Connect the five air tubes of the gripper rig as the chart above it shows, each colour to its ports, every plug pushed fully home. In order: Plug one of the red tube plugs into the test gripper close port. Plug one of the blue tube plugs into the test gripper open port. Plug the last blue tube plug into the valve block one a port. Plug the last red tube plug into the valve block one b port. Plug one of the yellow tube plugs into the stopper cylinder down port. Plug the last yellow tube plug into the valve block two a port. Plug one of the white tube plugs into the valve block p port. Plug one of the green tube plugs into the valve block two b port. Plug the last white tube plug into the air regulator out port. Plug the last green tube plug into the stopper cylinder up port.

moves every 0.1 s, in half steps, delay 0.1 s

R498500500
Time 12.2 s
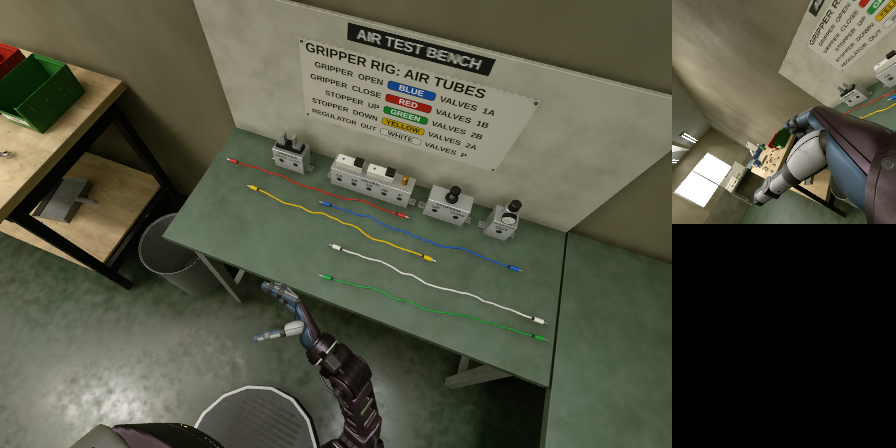C562 R467671295402483507507502600080t513490603i518589604m503590605r489590602l476588586e514738235

R498496500
R498490502e500490500
R496480501e500480498
R496470499e498470498
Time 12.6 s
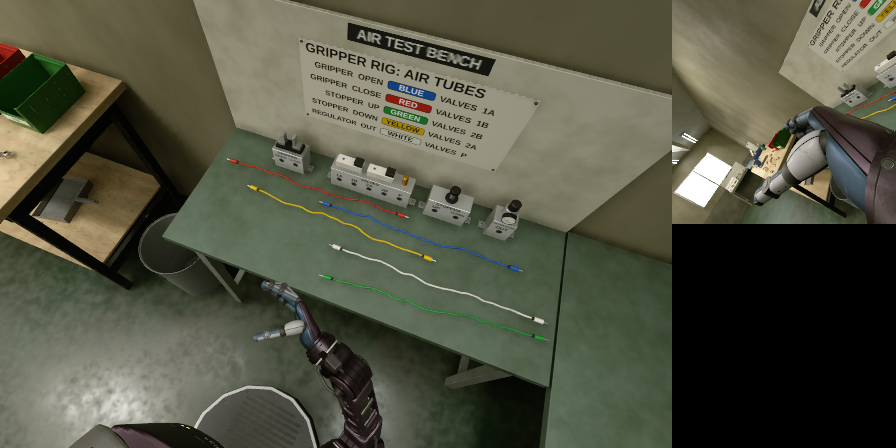C562 R467670296402482507507502600080t513490603i518589604m503590605r489590602l476588586e514737236

R496460499e500462500
R498452500e504454503
R498448500e505450505
R498452500e504454503
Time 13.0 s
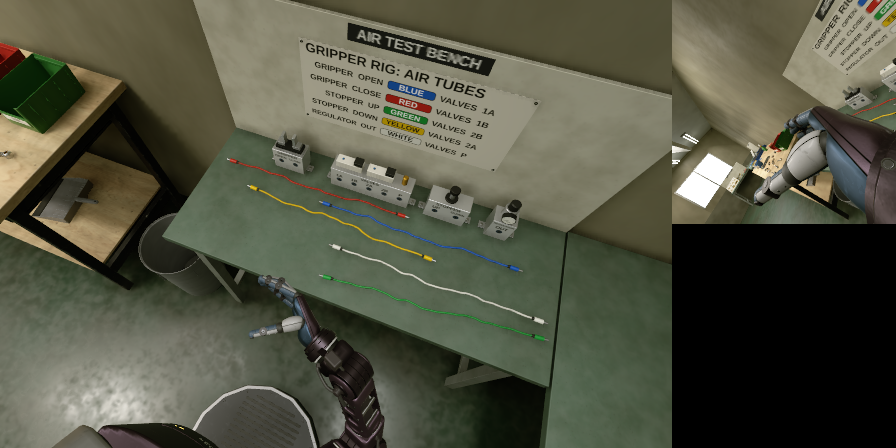C562 R467660295402482507507502600080t513490603i518589604m503590605r489590602l476588586e515729236

R496458501e500458500
R496458501e498460500
R498458500e498458500
R498456500e500458498
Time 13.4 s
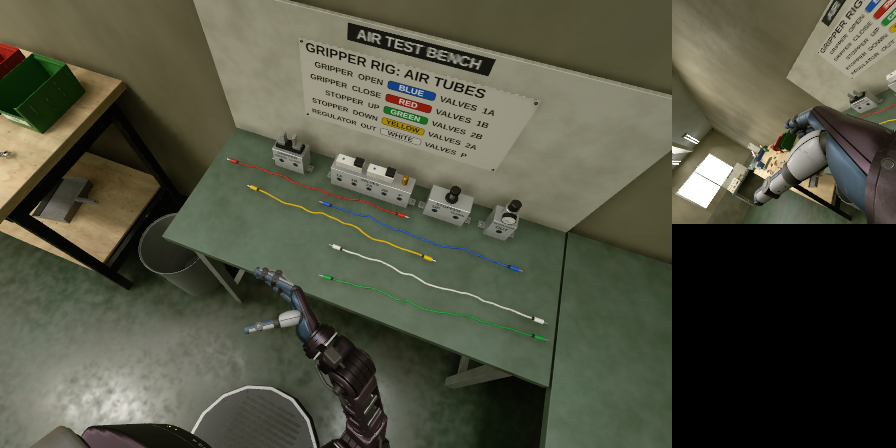C562 R467651295402482507507502600080t513490603i518589604m503590605r489590602l476588586e515719237

R498456500e502456498
R496458499e500458498
R496458501e500458500
R496458501e498460500
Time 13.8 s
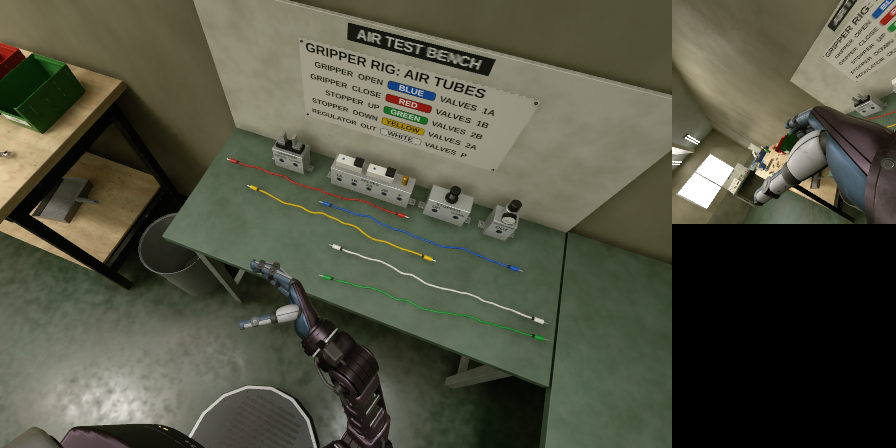C562 R467642295402483507507502600080t513490603i518589604m503590605r489590602l476588586e515710237

R498458500e500458498
R498460500e499460496
R498456500e500458498
R496456499e500458500
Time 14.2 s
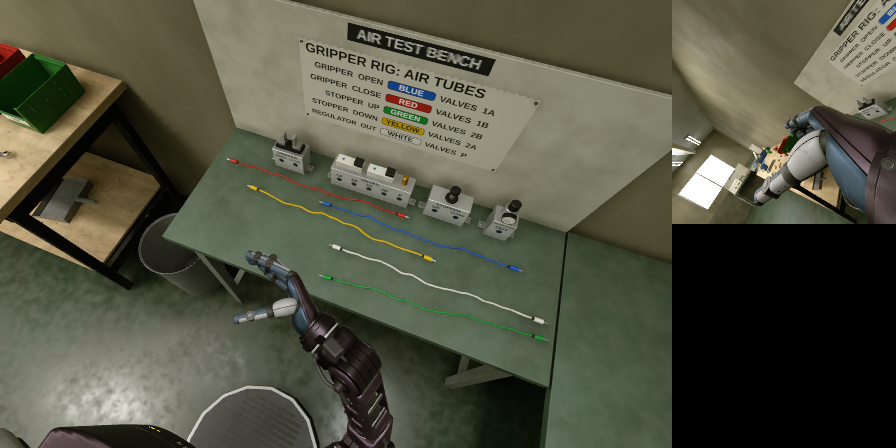C562 R467633295402482507507502600080t513490603i518589604m503590605r489590602l476588586e515701236

R496458501e500458500
R496460501e500458498
R498460500e500460498
R498460500e500460500
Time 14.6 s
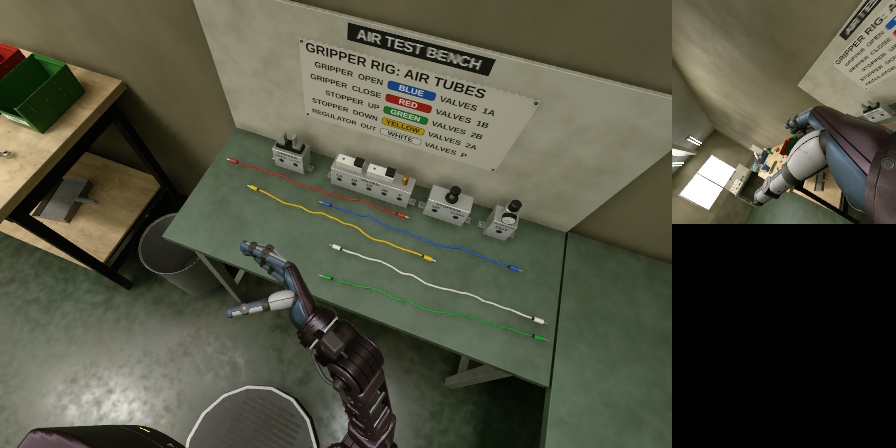C562 R467624295402483507507502600080t513490603i518589604m503590605r489590602l476588586e515692237

R496458499e500460500
R496462499e498462498
R496468499e495466493
R498478502e494474491
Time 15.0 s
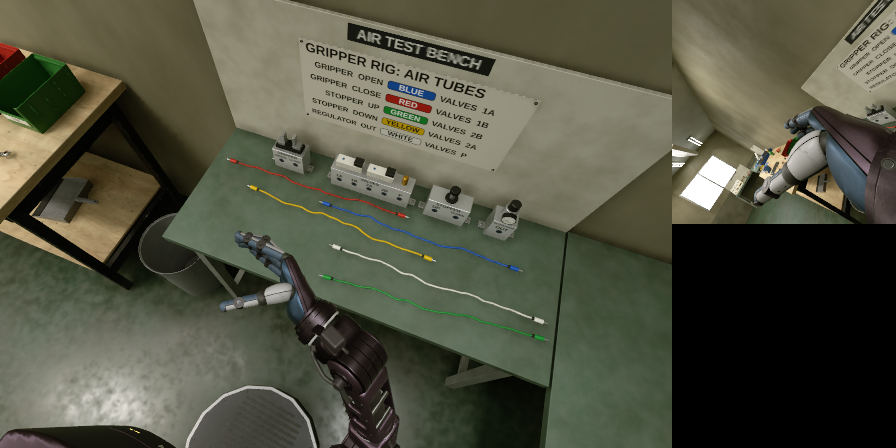C562 R467616295402483507507502600080t513490603i518589604m503590605r489590602l476588586e515684236

R498488502
hold
R496498499
hold
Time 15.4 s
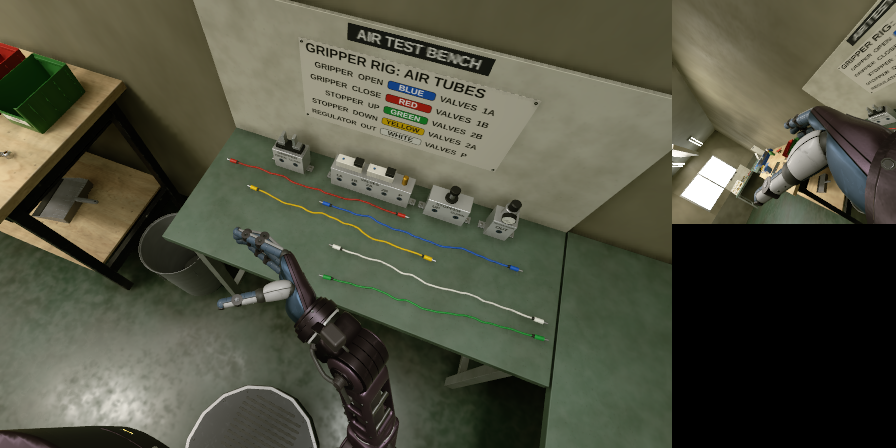C562 R467614295402482507507502600080t513490603i518589604m503590605r489590602l476588586e514680235

hold
hold
B503503504
B510510516
B520520531
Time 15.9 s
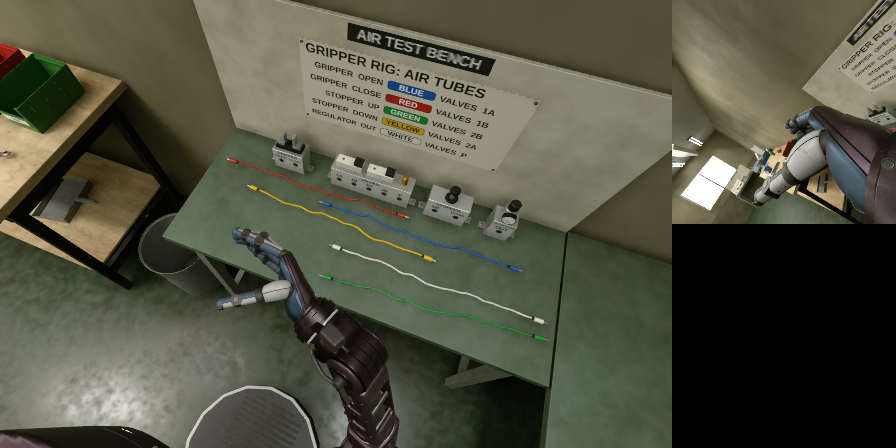C562 R466613295402482507507502600080t513490603i518589604m503590605r489590602l476588586e514680236

B529529544
B536536554
B540541561
B541543564
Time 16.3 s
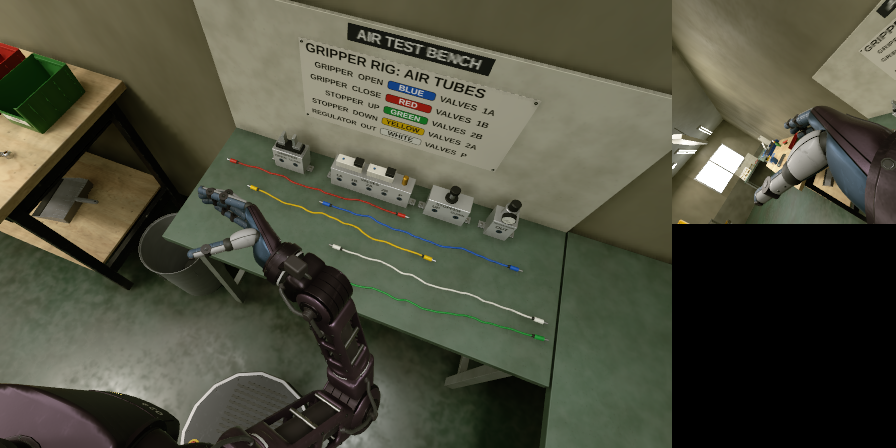C562 R450614317402483494494502600080t513490603i518589604m503590605r489590602l476588586e504680264

R499498496 B540542562
B536538557
B531533549
B524525537
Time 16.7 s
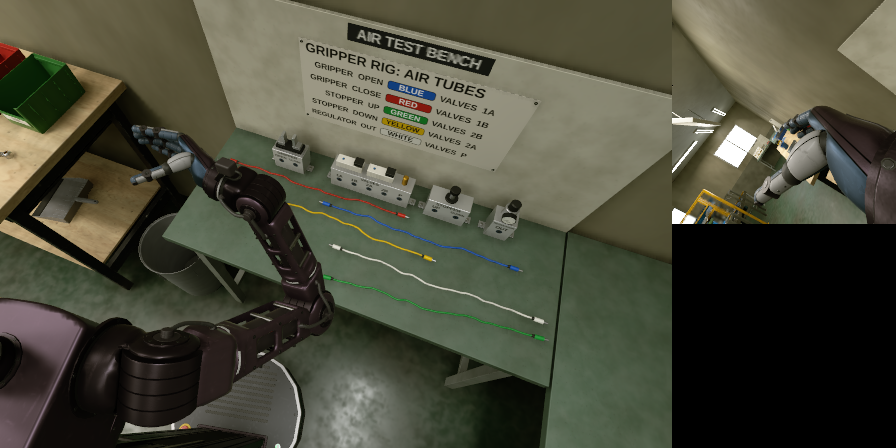C562 R420614345404483476475502597080t513490603i518589604m503590605r489590602l476588586e484680302

B515515523
B506505510
B509503510
B520507522
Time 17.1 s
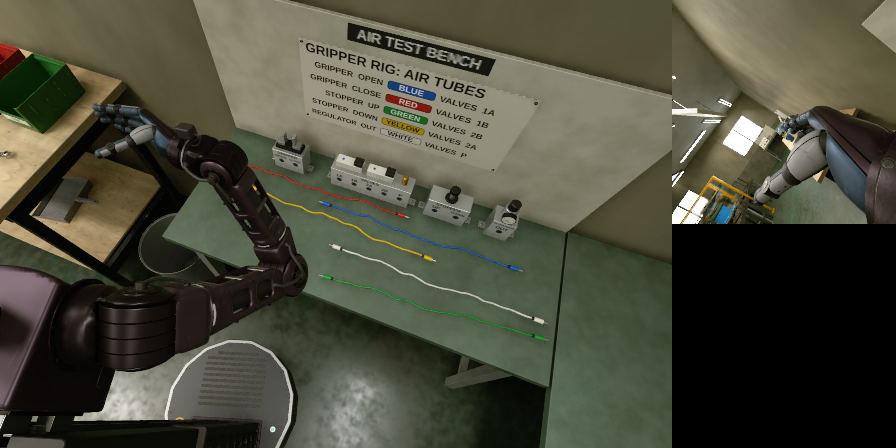C562 R406614354407483469468502595080t513490603i518589604m503590605r489590602l476588586e474680316

B533514537
B544519549
B551523558
B554525562
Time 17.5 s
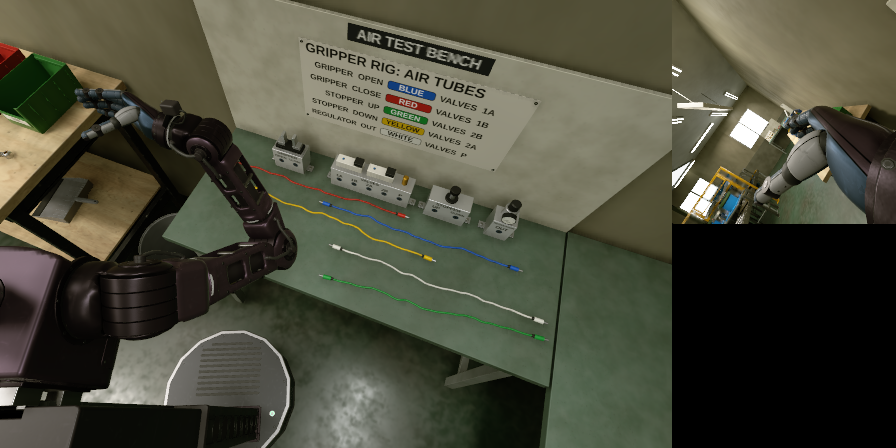C562 R393613366410482459458502591080t513490603i518589604m503590605r489590602l476588586e462680338

B555525562
B551523558
B544520551
B535516541
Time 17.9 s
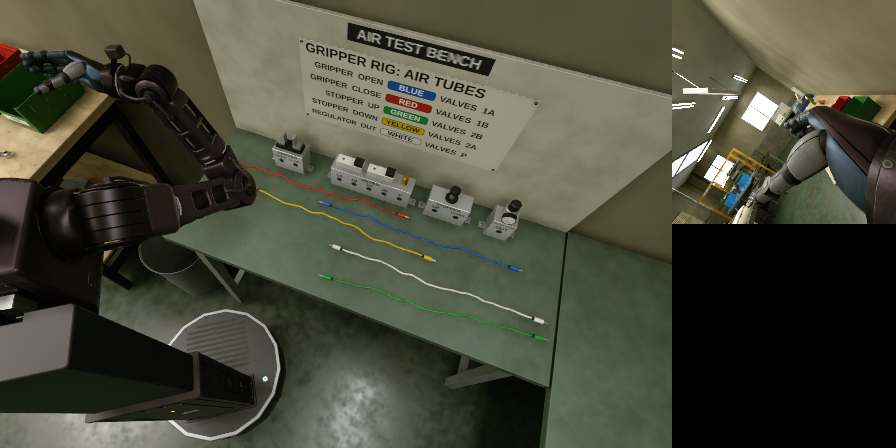C562 R363614389419482444442502582080t513490603i518589604m503590605r489590602l476588586e438680372

B524510528
B511504513
hold
hold
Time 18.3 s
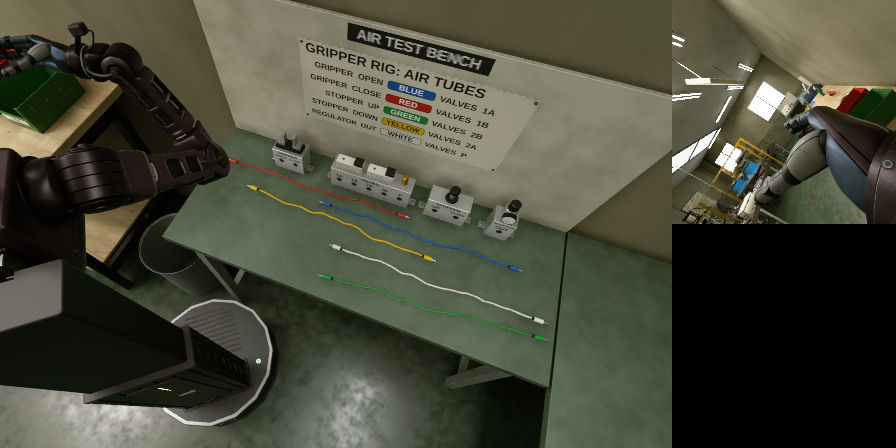C562 R346614397425483436435503576080t513490603i518589604m503590605r489590602l476588586e423680387

hold
hold
hold
hold
